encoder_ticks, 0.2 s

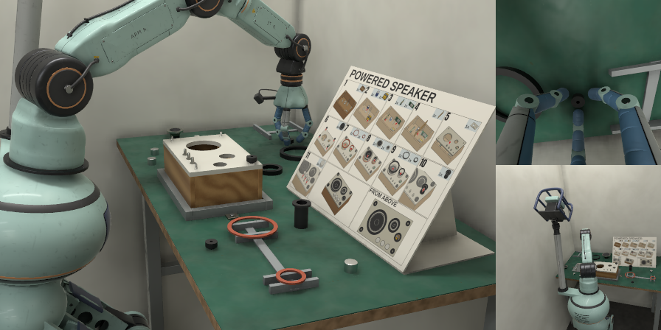R joints -20 49 62 -4 59 -28, 578 226 16, 0 0 -100, 64 77 0, 35, tips 0 -26 147, 22 13 146, -22 13 146. Torso joints 209. Base. Camera -87 -1248 481, 33 89 -32, 94 -34 0
1815,2609,2755,2002,2721,1730,35,0,-26,147,22,13,146,-22,13,146,209,0,0,2048

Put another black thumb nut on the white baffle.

1815,2609,2755,2002,2721,1730,26,0,-21,147,18,11,146,-18,11,146,209,0,0,2048
